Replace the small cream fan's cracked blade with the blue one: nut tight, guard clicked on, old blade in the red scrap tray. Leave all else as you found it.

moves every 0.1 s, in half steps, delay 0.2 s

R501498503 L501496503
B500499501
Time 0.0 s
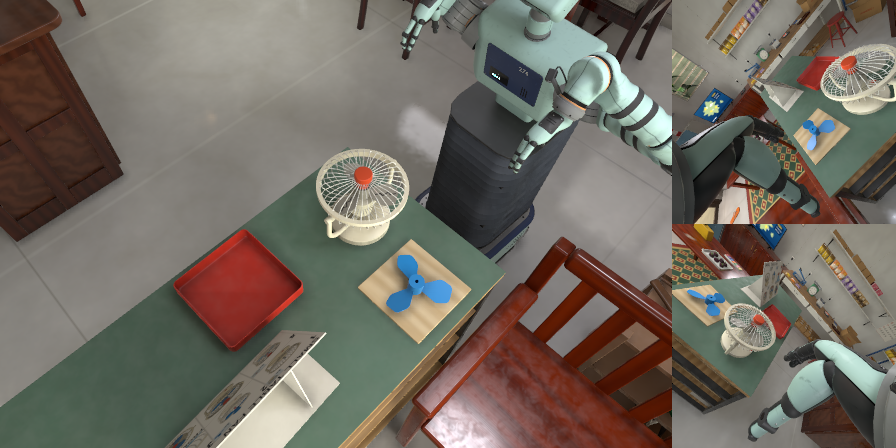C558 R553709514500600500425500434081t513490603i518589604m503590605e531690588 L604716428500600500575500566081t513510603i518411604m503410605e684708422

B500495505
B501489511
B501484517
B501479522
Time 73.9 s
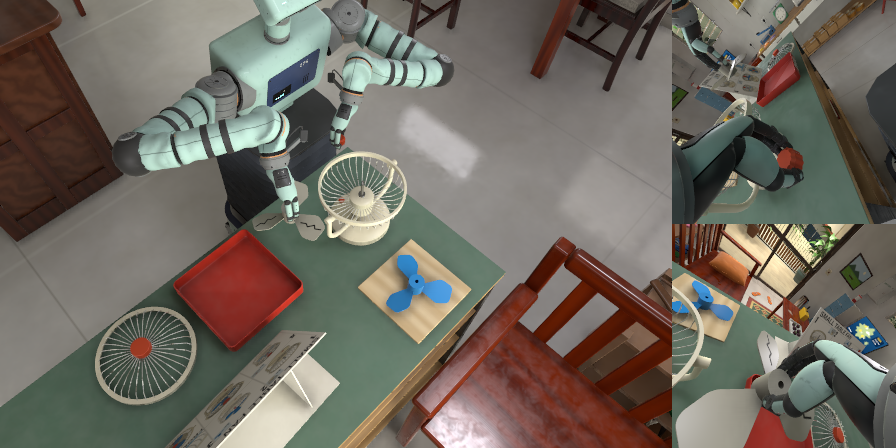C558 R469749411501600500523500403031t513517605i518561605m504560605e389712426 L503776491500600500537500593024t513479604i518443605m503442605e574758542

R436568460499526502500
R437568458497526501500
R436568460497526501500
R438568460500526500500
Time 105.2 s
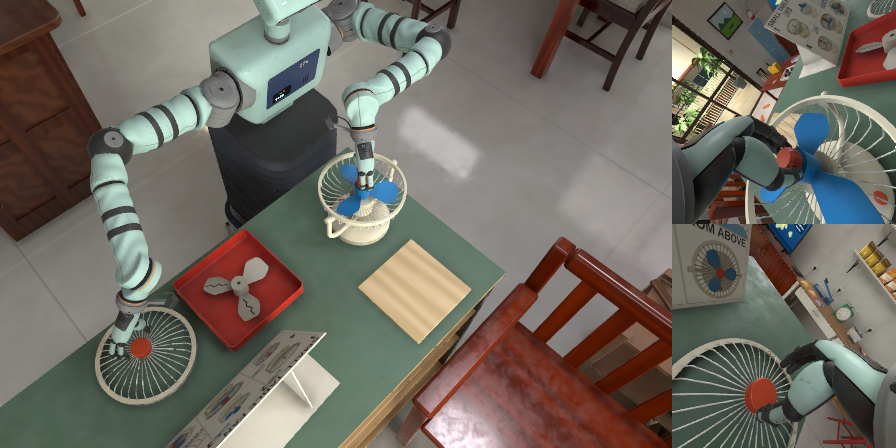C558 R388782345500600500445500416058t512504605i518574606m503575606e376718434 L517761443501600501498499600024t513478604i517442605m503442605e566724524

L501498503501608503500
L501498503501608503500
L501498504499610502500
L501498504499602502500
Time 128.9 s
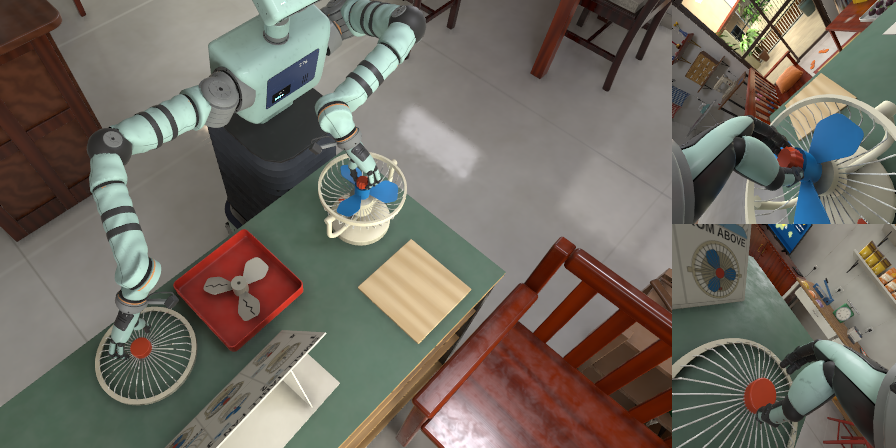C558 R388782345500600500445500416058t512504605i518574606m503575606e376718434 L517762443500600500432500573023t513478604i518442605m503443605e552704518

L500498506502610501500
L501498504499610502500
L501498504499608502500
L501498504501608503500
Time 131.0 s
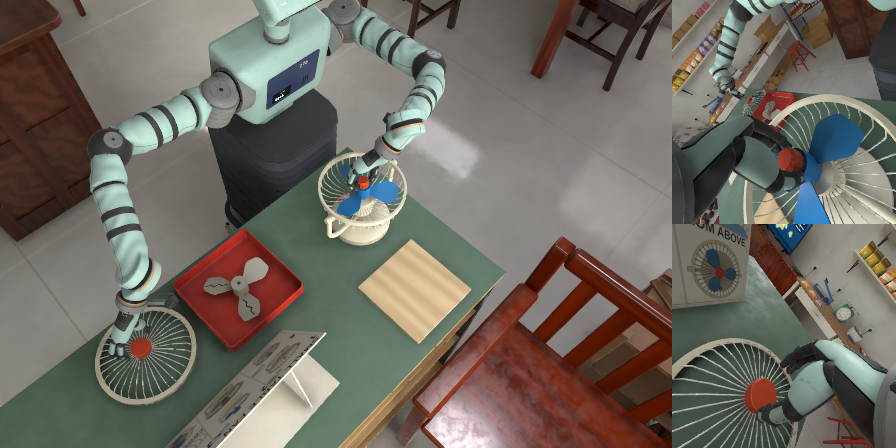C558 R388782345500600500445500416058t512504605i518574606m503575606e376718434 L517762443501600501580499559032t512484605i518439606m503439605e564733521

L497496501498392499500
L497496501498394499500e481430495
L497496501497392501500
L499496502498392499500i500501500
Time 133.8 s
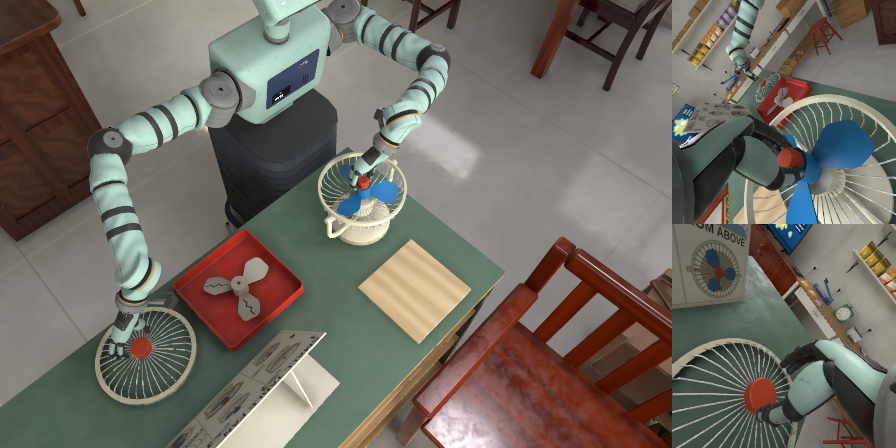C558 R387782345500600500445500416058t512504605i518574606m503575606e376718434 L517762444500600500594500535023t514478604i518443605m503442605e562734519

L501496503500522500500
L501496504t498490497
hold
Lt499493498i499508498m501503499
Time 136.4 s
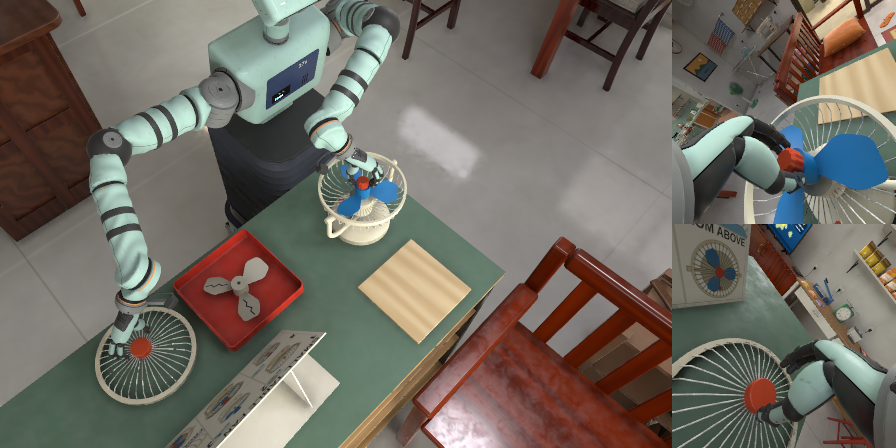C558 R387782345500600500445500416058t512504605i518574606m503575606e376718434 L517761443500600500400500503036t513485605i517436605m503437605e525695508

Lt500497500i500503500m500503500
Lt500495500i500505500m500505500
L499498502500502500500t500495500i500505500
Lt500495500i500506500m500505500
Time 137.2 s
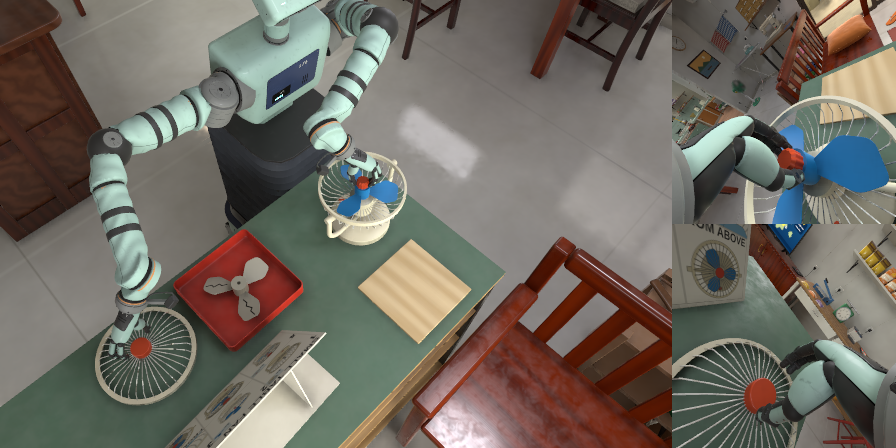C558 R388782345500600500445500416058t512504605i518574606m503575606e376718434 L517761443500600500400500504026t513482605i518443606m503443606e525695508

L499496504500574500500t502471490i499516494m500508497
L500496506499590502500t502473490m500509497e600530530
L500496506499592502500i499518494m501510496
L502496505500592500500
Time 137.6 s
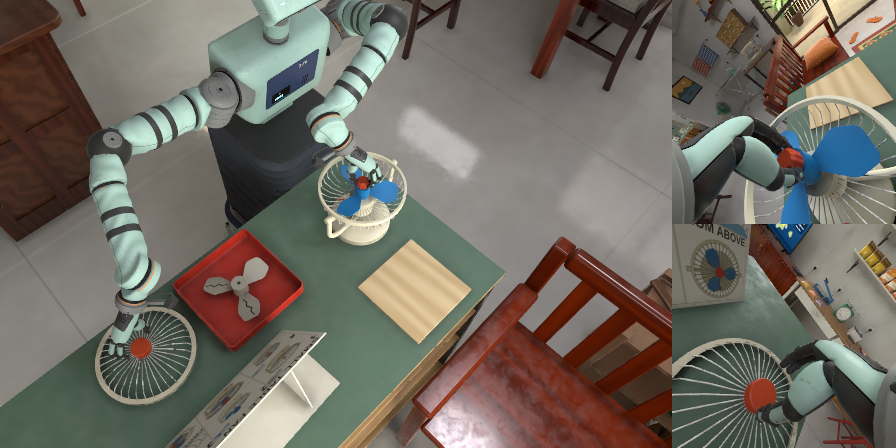C558 R387782345500600500445500416058t512504605i518574606m503575606e376718434 L517762443500600500413500550022t514478604i517444605m503443605e540697513

L502496505500586500500
L501496504499552502500
L501496504499518502500
Lt496475490m500509497
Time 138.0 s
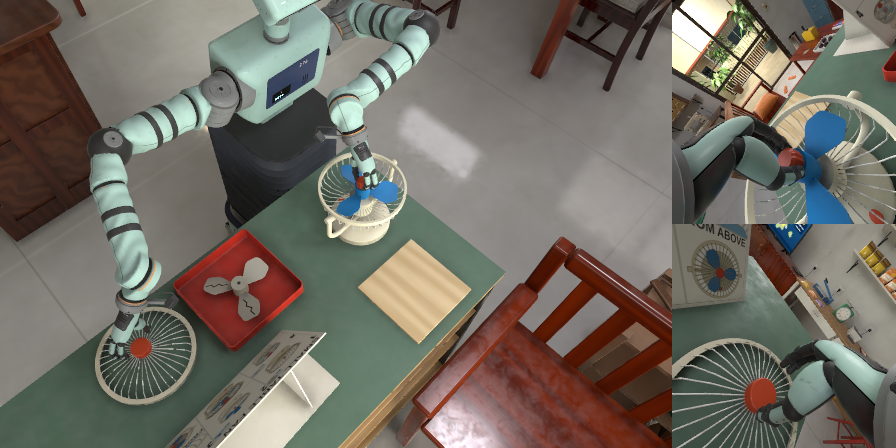C558 R388782345500600500445500416058t512504605i518574606m503575606e376718434 L517762443501600500452500588022t517478604i517443605m504444605e556707520

hold
hold
hold
L502496505
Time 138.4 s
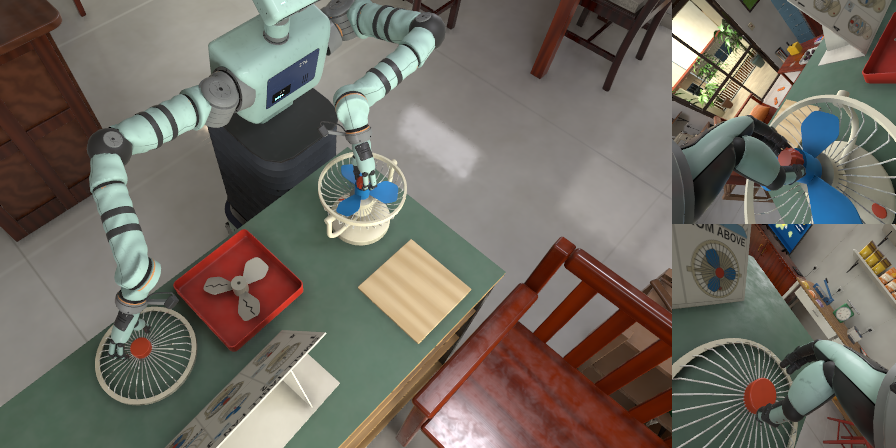C558 R388782345500600500445500416058t512504605i518574606m503575606e376717434 L517761443500600500455500589021t517478604i517443605m503444605e556708520

L502494505t495475490i500519493
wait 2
L502494505500502500500t494475490
L502494505500508500500
L503496503500528500500
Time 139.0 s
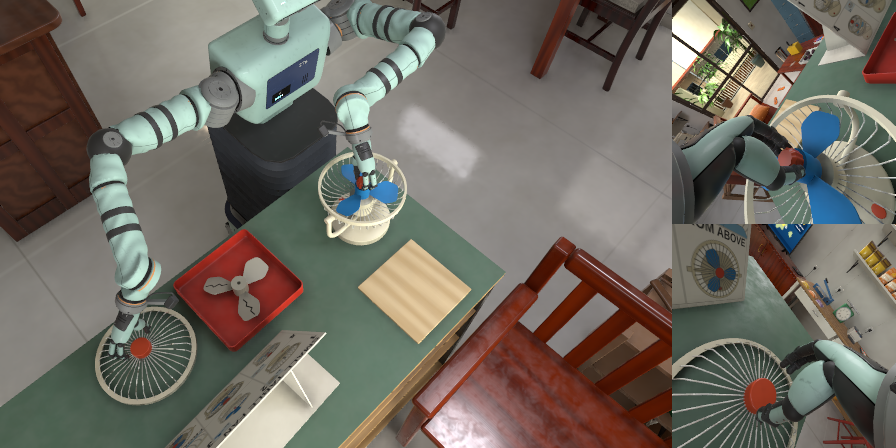C558 R388782345500600500445500416058t512504605i518574606m503575606e376717434 L517761443500600500456500590022t516478604i518444605m503444605e557708520

L503496503500546500500
L503494503498536499500
hold
Lt494473490i500518494m501507497
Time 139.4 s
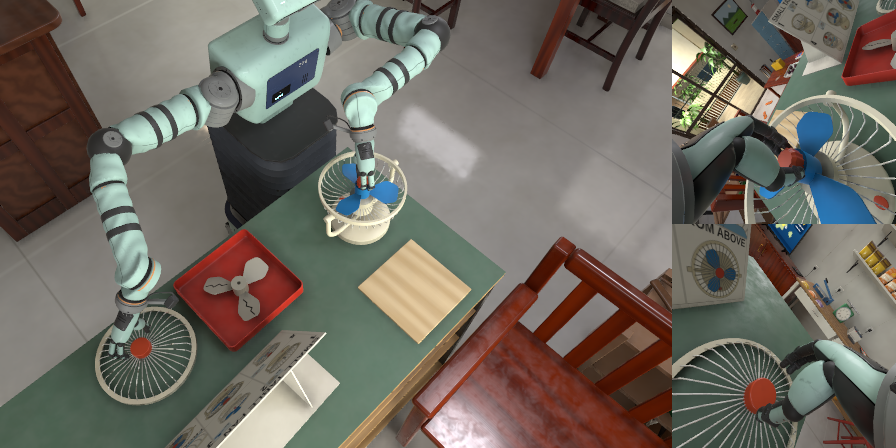C558 R388782345500600500445500416058t512504605i518574606m503575606e376718433 L517761443500600500478500597022t515479604i517444605m503445605e562713523

hold
hold
L499496502500502500500
L499496502500508500500
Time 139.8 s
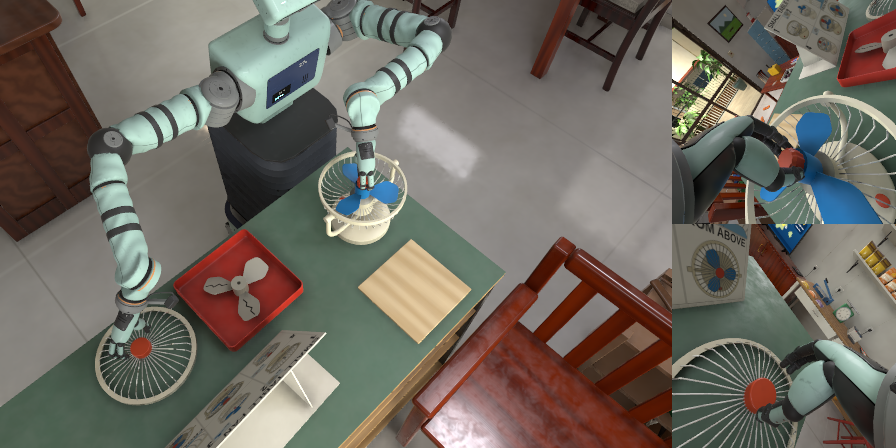C558 R388782345500600500445500416058t512504605i518574606m503575606e376718433 L517761443501600500478500598022t514479604i519444605m503445605e562713523

L499494504500530500500
L501494504500548500500
L501496503499536502500
L501496504499514502500
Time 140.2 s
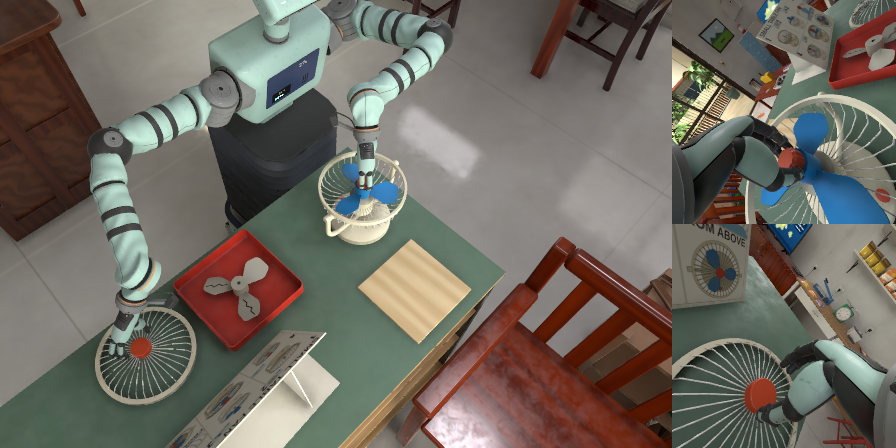C558 R388782345500600500445500416058t512504605i518574606m503575606e376718433 L517761443500600500501500600022t514478604i519444606m503445605e565717525

L499496504500504500500
hold
hold
L499496504500504500500
L499496504500508500500
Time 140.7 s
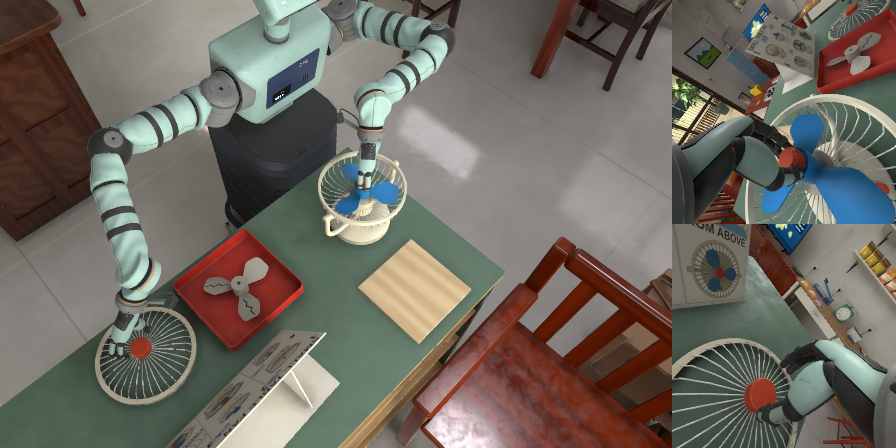C558 R388782345500600500445500416058t512504605i518574606m503575606e376718433 L517761443500600500503500600021t514478604i519443606m503445605e565718525

L499496504500530500500
L499496504500550500500
L501496504500536500500
L499496504500514500500
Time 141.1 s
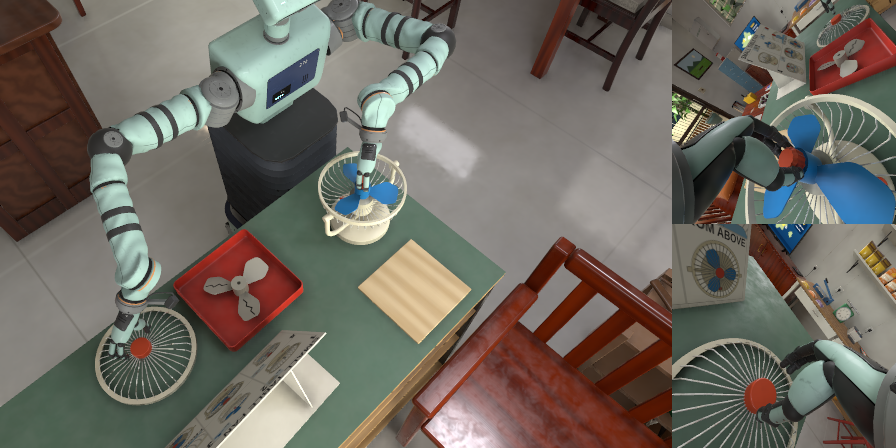C558 R388782345500600500445500416058t512504605i518574606m503575606e376718433 L517761443500600500523500597021t515478604i519443606m503445605e567722526

Lt493475490i498520493
hold
Lt496481493i500516495m501505498
Lt498493499i501505499m501502500
L501494504500500500500t500501500i501499500m500499500
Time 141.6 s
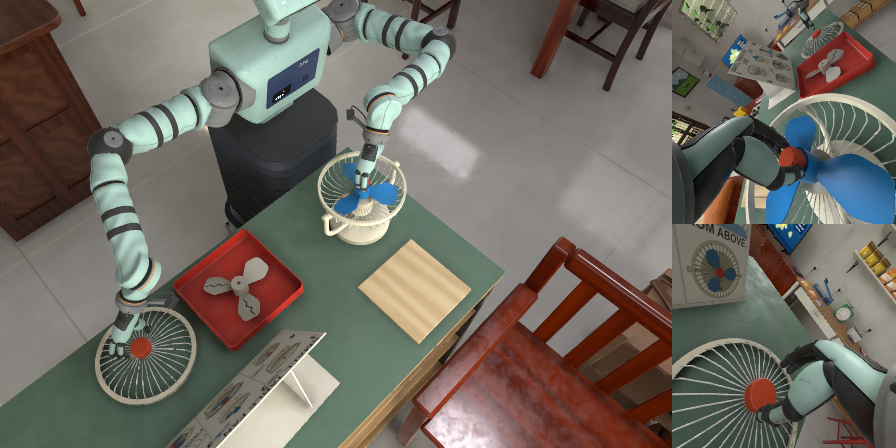C558 R388782345500600500445500416058t512504605i518574606m503575606e376717434 L517761443500600500528500596022t516478604i517442606m503445605e567723526

L498494506500502500500t499501500i501499500
L498492506500506500500t499502500i501499500m500498500
L499474504t499502500i501498500m500498500
L500454506t499506500i500496500m500494500
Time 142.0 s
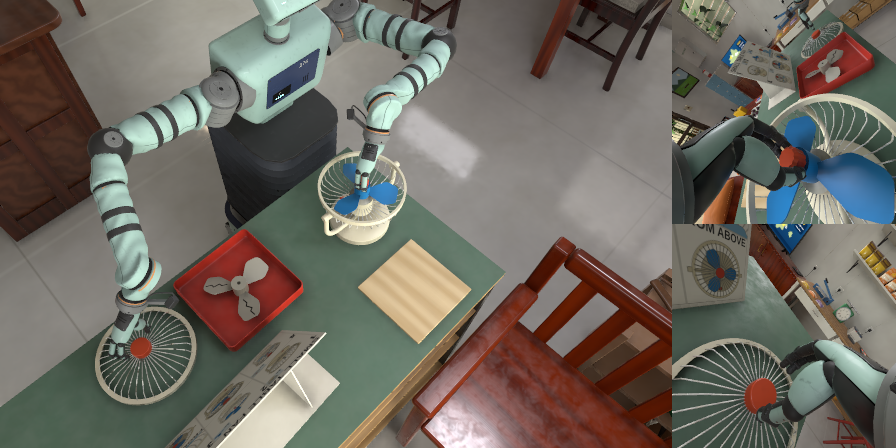C558 R388782345500600500445500416058t512504605i518574606m503575606e376718434 L517761444501600500529499596026t516480605i518440606m503443605e567723526

L507452517500498500500t498511499i500491499m501488499
L519460530500494500500t498514500i499487500m501484500
L536476553500488500500i499490500
L549490577500484500500t499506500m500494500
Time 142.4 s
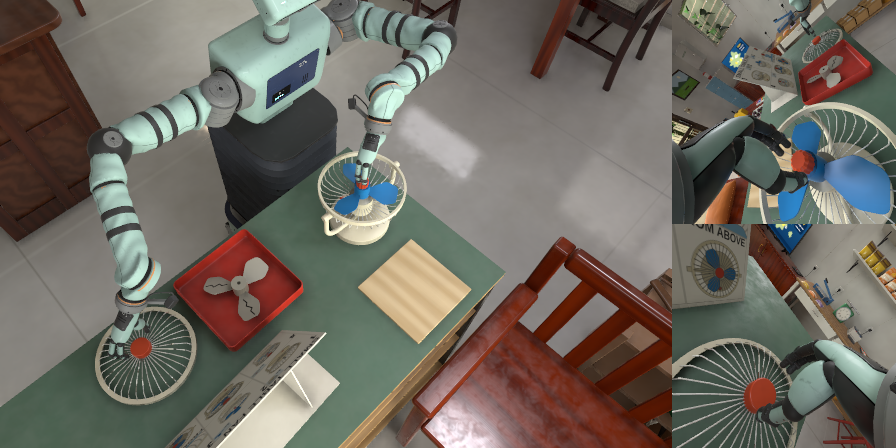C558 R387782345500600500445500416058t512504605i518574606m503575606e376717434 L520751448500600500527500596051t514492605i518428606m503429605e568718529

L555496588500482500500t499502500
R501498504 L555496588500480500500
R495510507 L553498587502480501500
R493522508 L553498587502482501500
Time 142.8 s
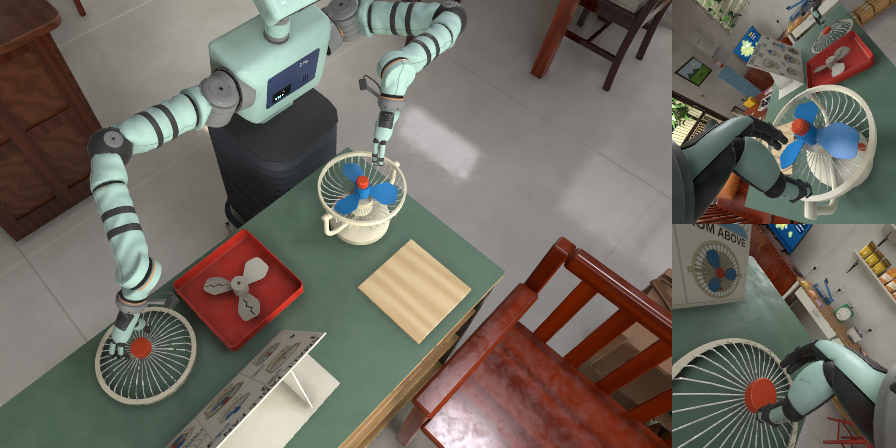C558 R388783345500600500445500416058t512504605i518574606m503575606e376718433 L532751467500600499513501599058t513496605i517425606m503425605e577715548

R494516506501502498500 L555498588502482501500
L555498590502482501500
L555496590502482501500
L557498591502480501500
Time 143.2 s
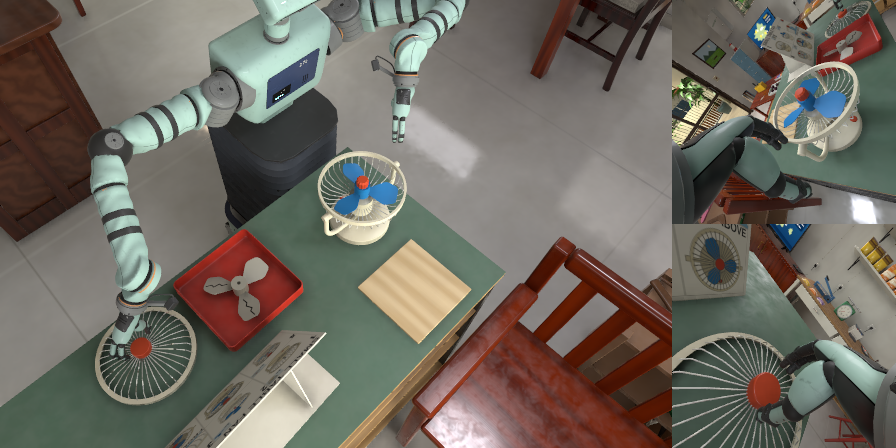C558 R387786346501600500444501417058t512504605i518574606m503575606e376718433 L544751485500600499499501600058t513496605i517425606m503425605e580714572

L555498588502480501500
L555498588503482499500
L555498588503482499500
L551496582502482501500
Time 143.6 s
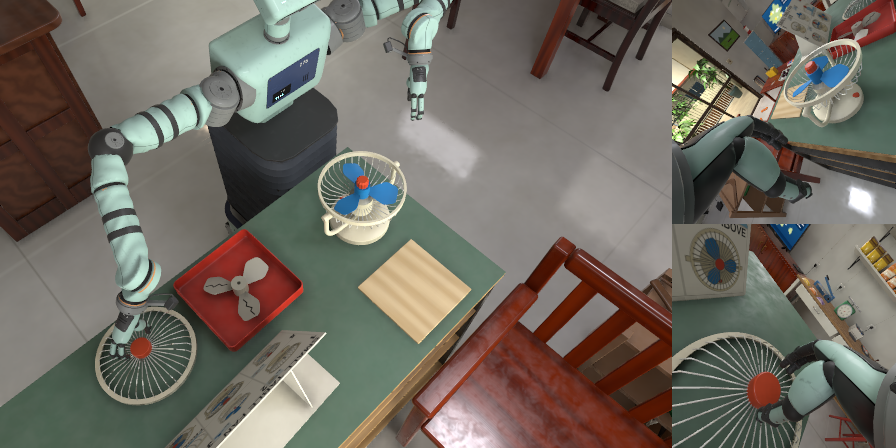C558 R387786346501600500444501417058t512504605i518574606m503575606e376718433 L555751502500600499486501599058t513496605i517425606m503425605e575714596

L532498552502488501500
L512498519
hold
L500498500
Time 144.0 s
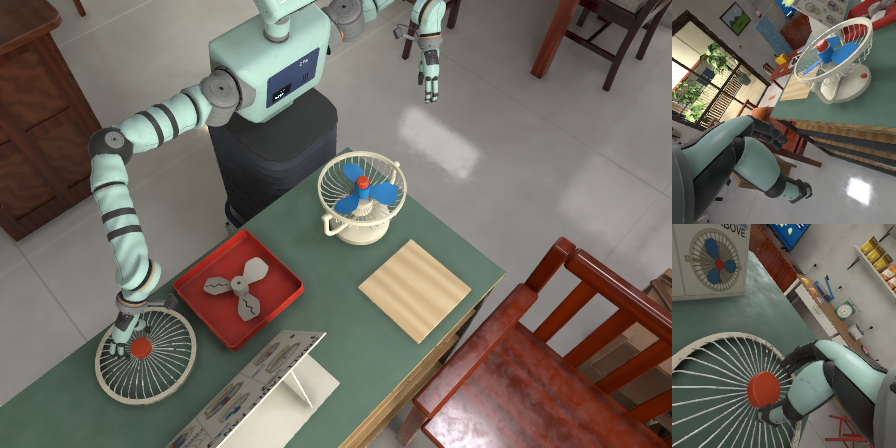C558 R387786346501600500444501417058t512504605i518574606m503575606e376718433 L562751514500600499478501598058t513496605i517425606m503425605e568713610

hold
hold
hold
R499494504
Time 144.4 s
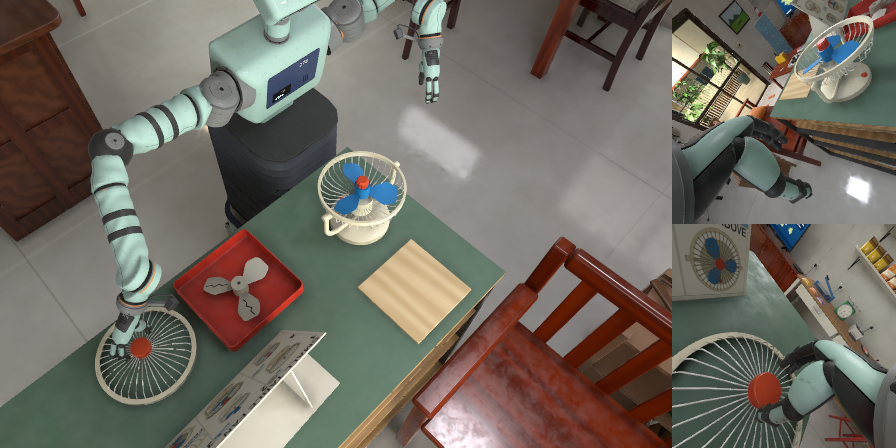C558 R387786346500600500444501417058t512504605i518574606m503575606e376718433 L562751513500600500478500597058t513496605i517425606m503425605e568713609

hold
hold
R502514501t500502500i500498500m500497500
R502530501t500504500i500496500m500495500
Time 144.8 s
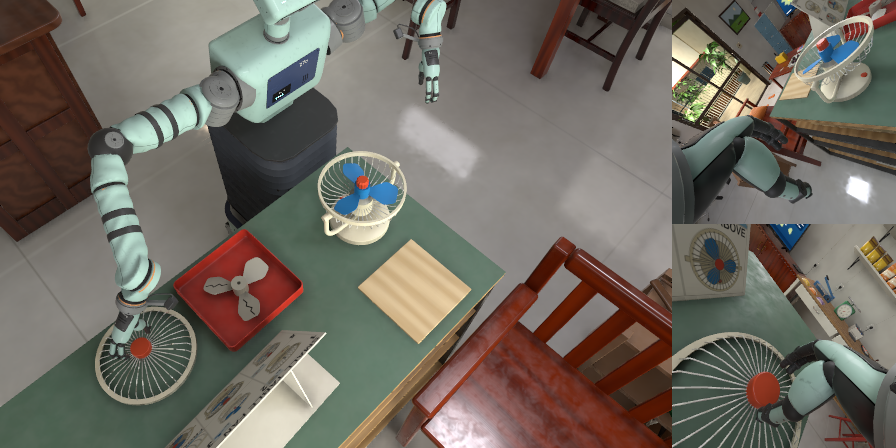C558 R386786346500600500444501417058t512504605i518574606m503575606e376718433 L562751513500600500478500597058t513496605i517425606m503425605e568713609

R500528500
R499518502t500504500i500496500m500495500
R501508503498498499500t500504500i500496500m500495500
Rt500504500i500496500m500494500
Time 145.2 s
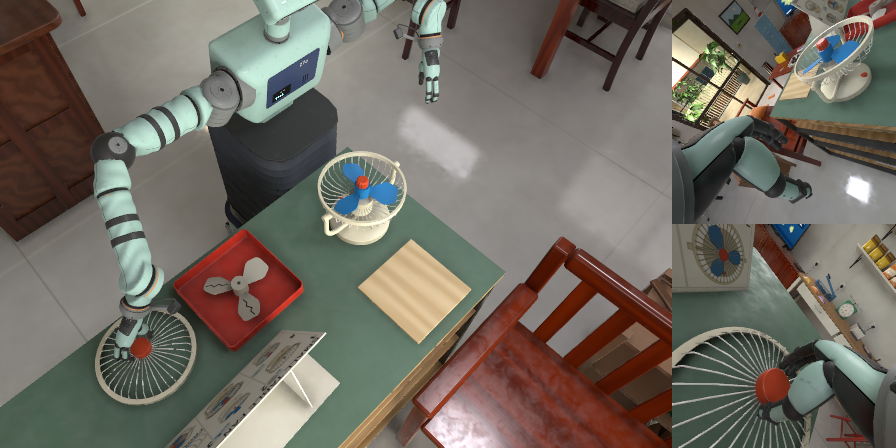C558 R387792346501600500444501417048t513508605i518570606m503569606e377720431 L562751513500600500478500597058t513496605i517425606m503425605e568713609

Rt500504500i500495500m500494500
Rt500504500i500495500m500494500
Rt500500499i500495500m500500499
Rt500505499m500497499
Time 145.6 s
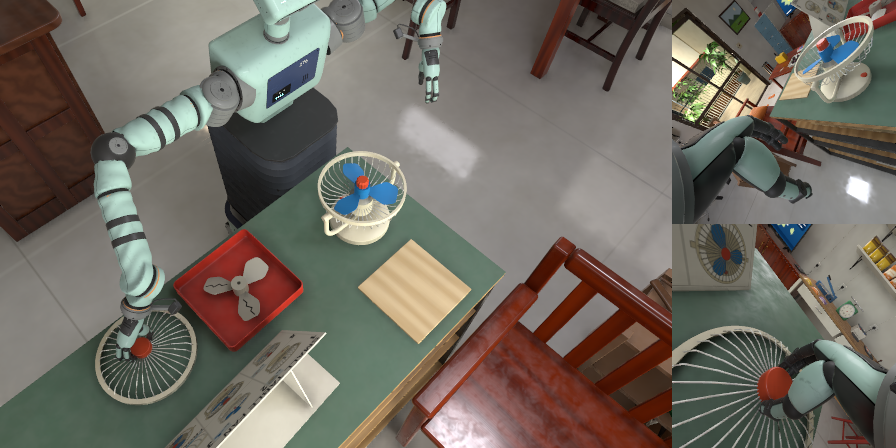C558 R387792346501600500445500416041t513511605i518565606m503564606e377720432 L562751513500600500478500597058t513496605i517425606m503425605e568713609

Rt501517497i500490498m501494498
Rt502528494i500484496m501490498
R499488502500502500500t503530492i499482495m501490497
R499478502t503531492i499480495m500488497
R499456502
R501436504
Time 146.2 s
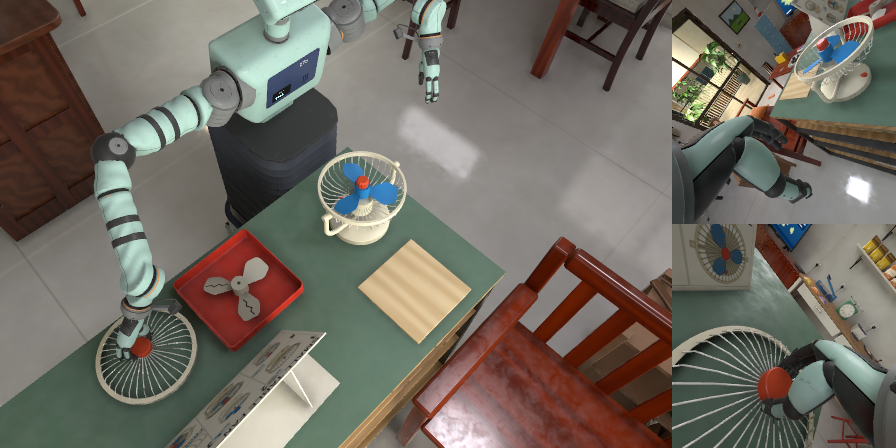C558 R387791345501600500444500417037t513513604i518563605m503563605e377719432 L562751513500600500478500597058t513496605i517425606m503425605e568713609

R505418508t503531491
R514410514500496500500
R539428533499488502500
R564450551499480502500e478492526
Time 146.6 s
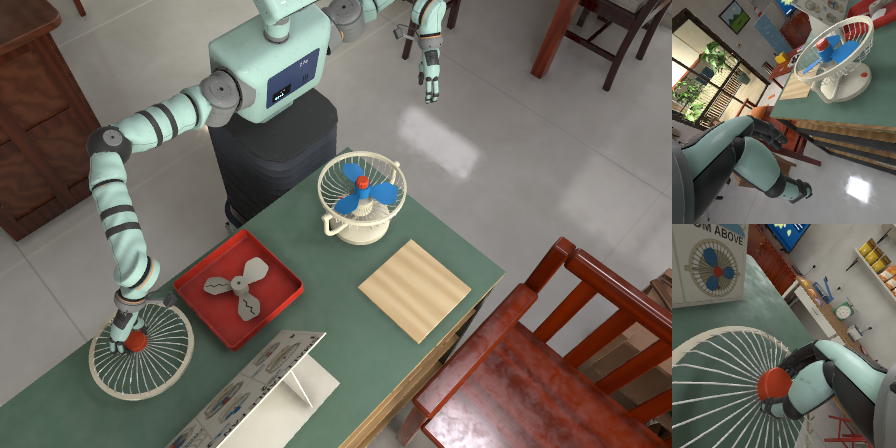C558 R388775347501600500445500416037t513513605i518562606m503562605e374716436 L562751513500600500478500597058t513496605i517425606m503425605e568713609

R576462560500476500500e479498522
R581466563503476499500
R583466564503476499500
R583466564502474501500
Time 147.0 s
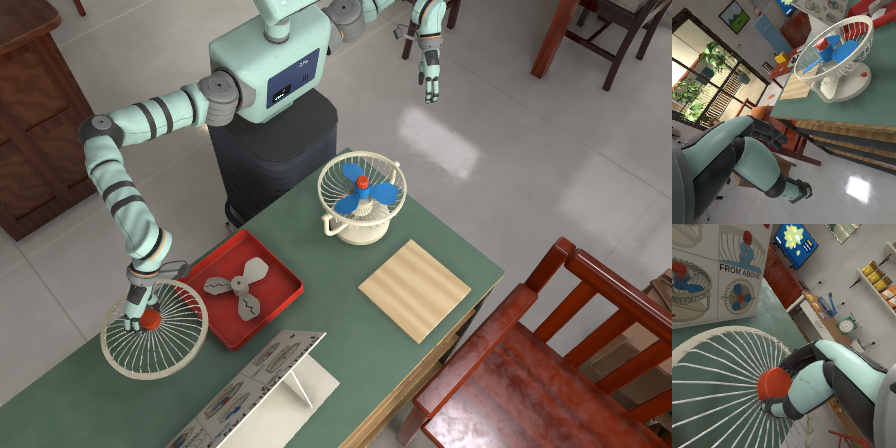C558 R404766359500600499460499408037t513513605i518563606m503562605e369714441 L562751513500600500478500597058t513496605i517425606m503425605e568713609

R583466564500474500500
R583468564501476498500
R583468564503476499500
R583466564503476499500
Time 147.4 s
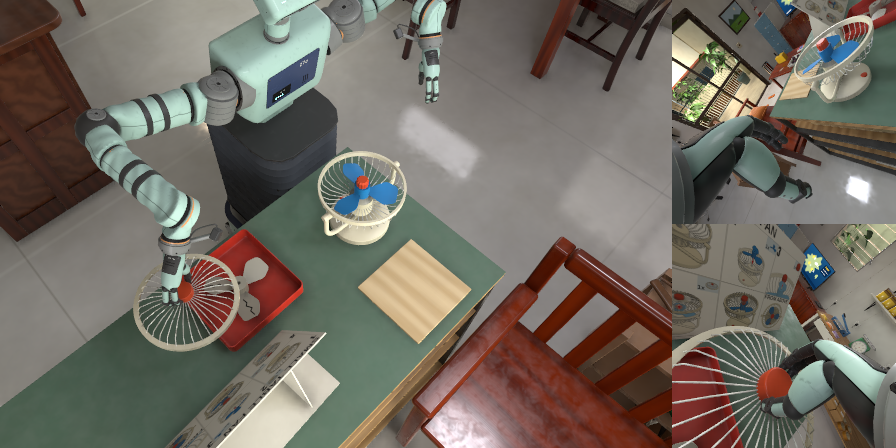C558 R422759372500600499477499403037t513513605i518563606m503562605e368713443 L562751513500600500478500597058t513496605i517425606m503425605e568713609

R583468564503476499500
R583468564500474500500
R583468564500474500500
R582468566503476499500
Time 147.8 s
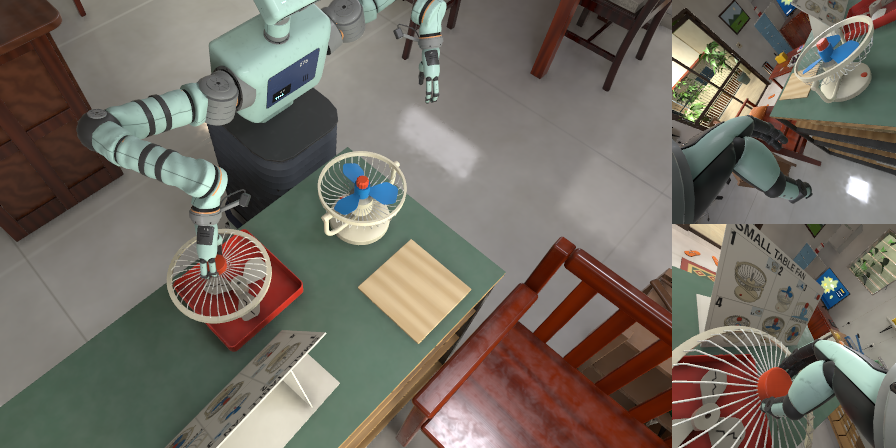C558 R438753384500600499493499400037t513513605i518563606m503562605e372712439 L562751513500600500478500597058t513496605i517425606m503425605e568713609

R582466566503476499500
R583468564500474500500
R585470565500474500500e559490462
R585474565503474499500t501531491
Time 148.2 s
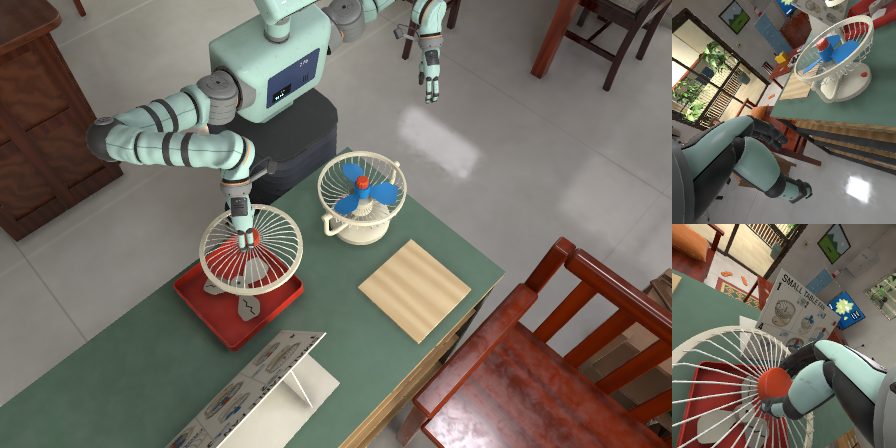C558 R458746400499600499514499401037t513513605i518563606m503562605e381712432 L562751513500600500478500597058t513496605i517425606m503425605e568713609

R585482565501474498500
R584492567500472500500
R584496567500472500500
R584498567503472499500
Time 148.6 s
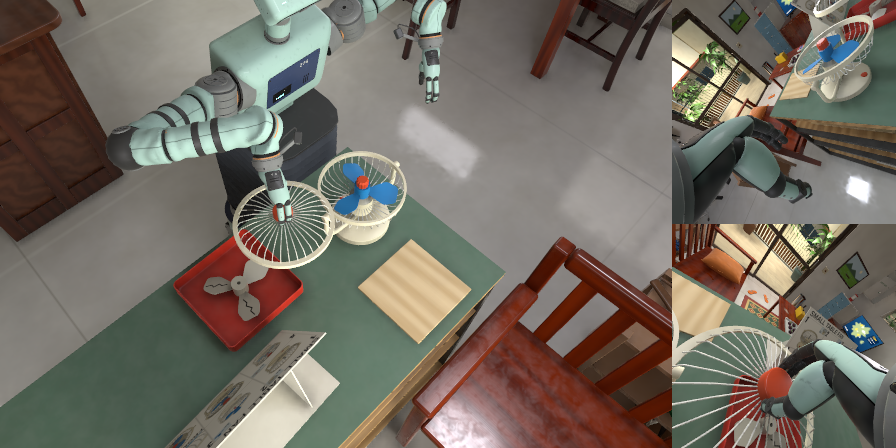C558 R475743412500600499531499405037t512513605i518562606m503562605e396709424 L562751513500600500478500597058t513496605i517425606m503425605e568713609

R585498565503472499500
R585498565501472498500
R586498567501472498500
R584498567501472498500
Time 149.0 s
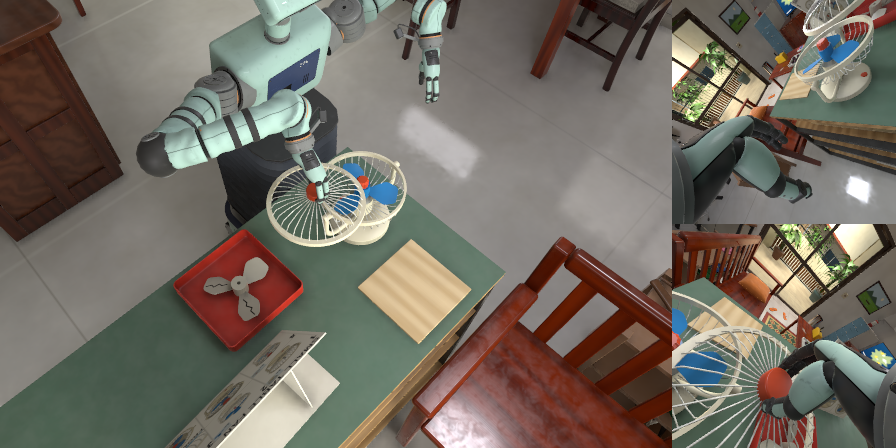C558 R496743428499600499553500415037t512513605i518562606m503563605e415708420 L562751513500600500478500597058t513496605i517425606m503425605e568713609

R576498560501476498500
R564498551501480498500
R548498539
R529498525501496498500t504531491
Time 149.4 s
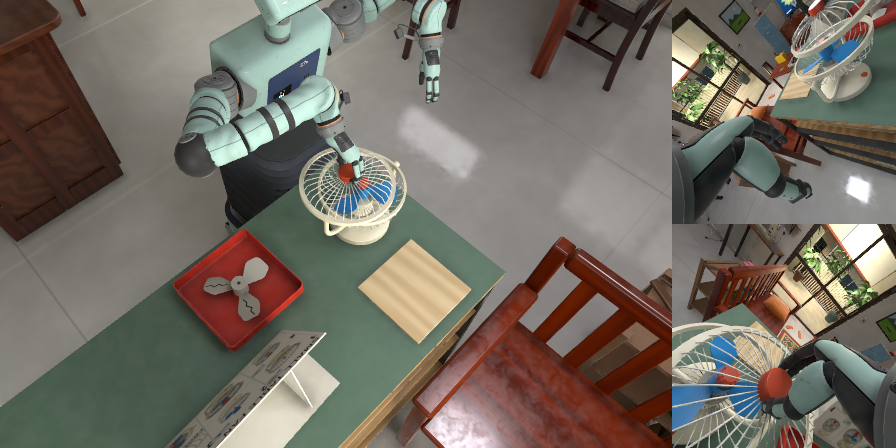C558 R513743441499600499567500426037t512513605i518562606m503563605e433706420 L562751513500600500478500597058t513496605i517425606m503425605e568713609

R512498513
hold
hold
hold
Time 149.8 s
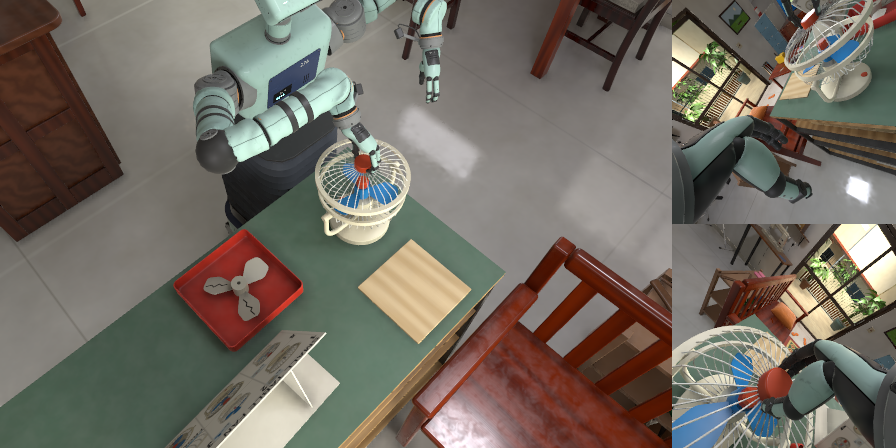C558 R518743444500600499568500427037t513513605i518563606m503562605e438706422 L562751514500600500478500597058t513496605i517425606m503425605e568713610

hold
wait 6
R496498499
hold
R496498499
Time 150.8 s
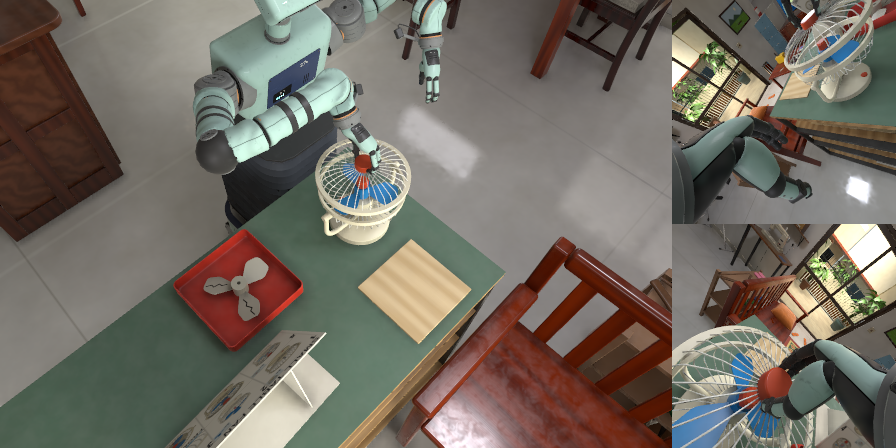C558 R518743444500600500568500427037t513513605i518563606m503562605e438706421 L562751514500600500478500597058t513496605i517425606m503425605e568713610

hold
hold
R499516504
R499534504
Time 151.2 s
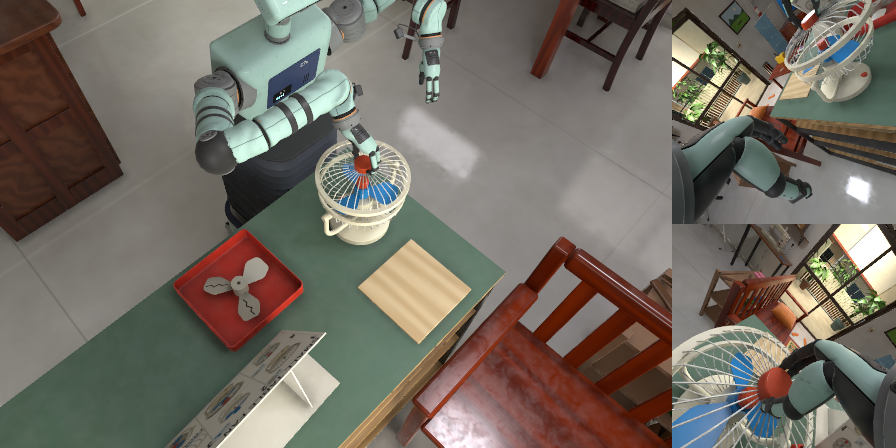C558 R517743444500600500568500427037t513513605i518563606m503562605e438706421 L562751513500600500478500597058t513496605i517425606m503425605e568713610

R497538501
R497530501
R497522501
R497516501
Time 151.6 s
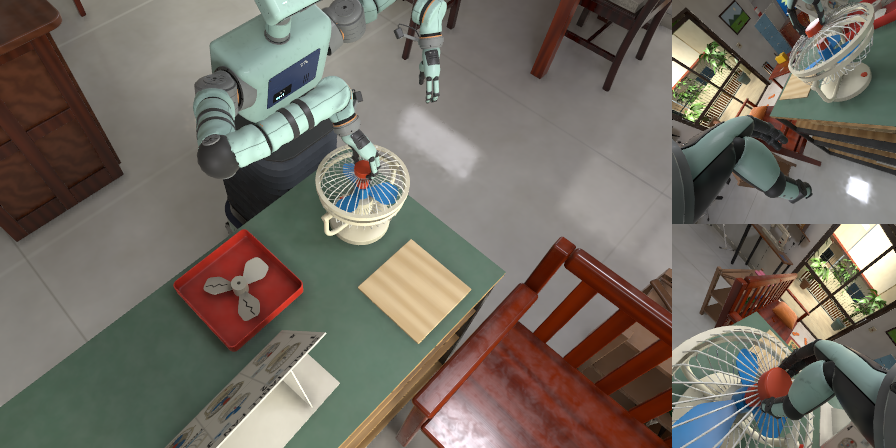C558 R518751444500600500568500427037t513513605i518563606m503562605e439710420 L562751513500600500478500597058t513496605i517425606m503425605e568713610

R497512501
R497510501
R497512503
R497516503
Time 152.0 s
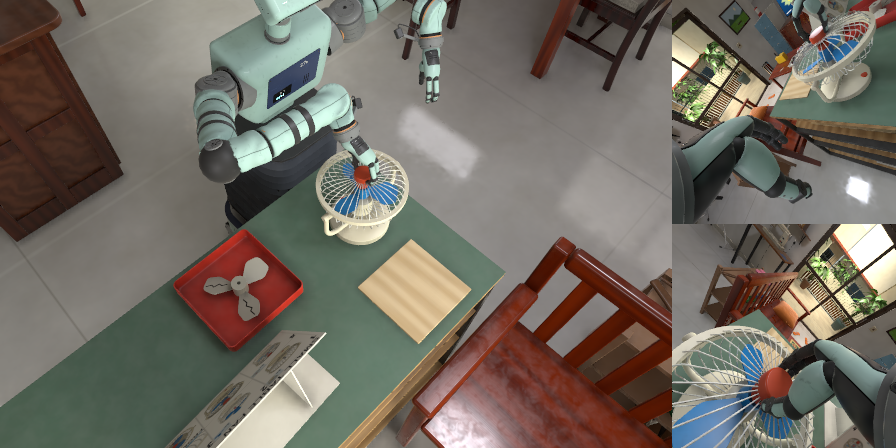C558 R518754444500600499568499427037t513513604i518563606m503563605e439712420 L562751514500600500478500597058t513496605i517425606m503425605e568713610

R497520501
R497524501
hold
hold
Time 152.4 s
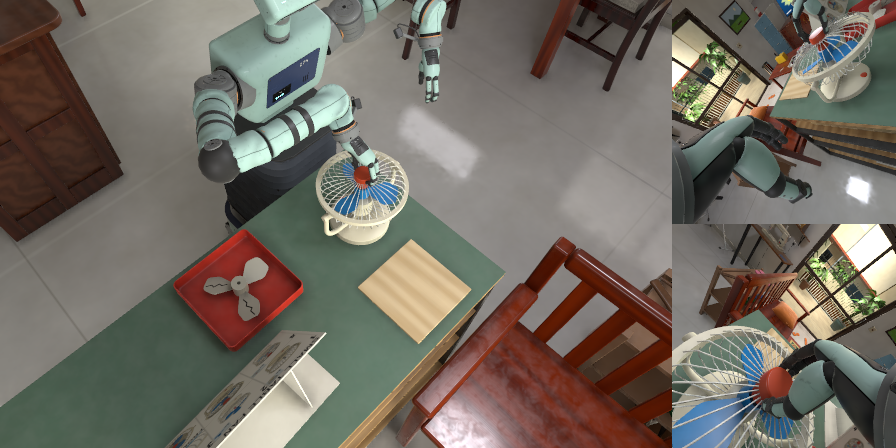C558 R518754444501600499568499427037t512514604i518563606m502563605e439712419 L562751514500600500478500598058t513496605i517425606m503425605e568713609

R497514501
R497508501
R497500503
R497496503
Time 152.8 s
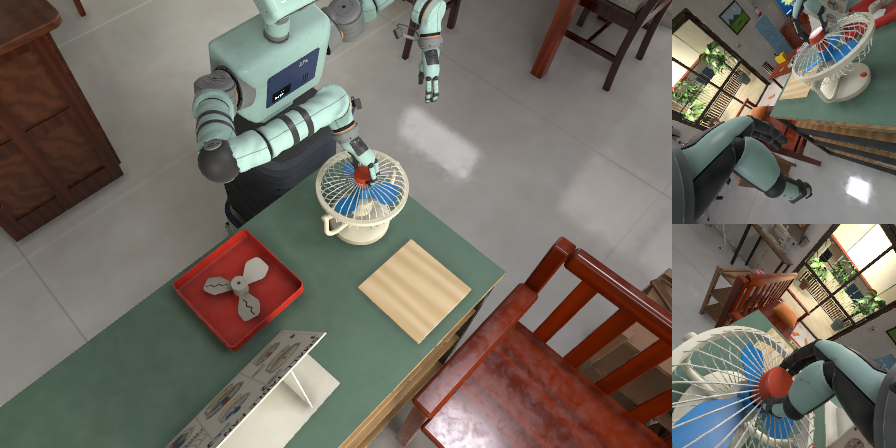C558 R518754444501600499568499427037t512514604i518563606m502563605e439712419 L562751513500600500478500597058t513496605i517425606m503425605e568713609

R497496503
R497496503
hold
hold
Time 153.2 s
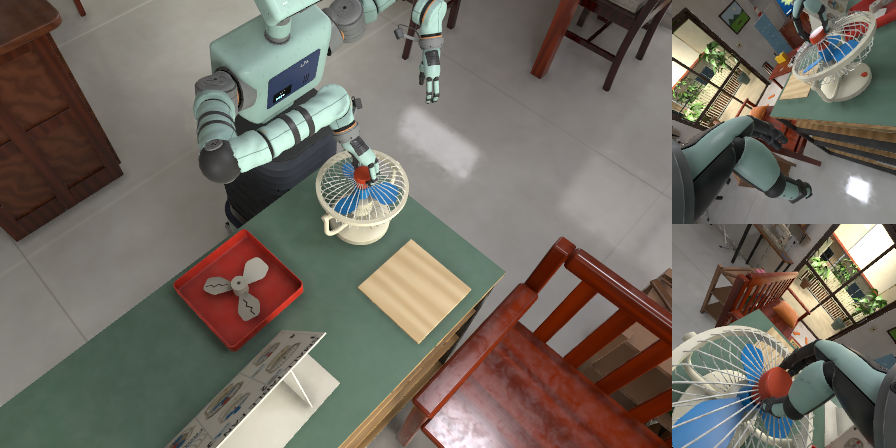C558 R518754444500600500568500427037t512514604i518563606m503563606e439711420 L562751513500600500478500597058t513496605i517425606m503425605e568713610

Rt501515497i500489498m501493498
R497496503500498500500t500499500i500499500m500499500
R497496503500500500500i500501500m500501500
R497492503500504500500t500499500i500501500m500501500
R497470501t500499500i500501500m500502500
R497448501t500498500i500502500m500502500
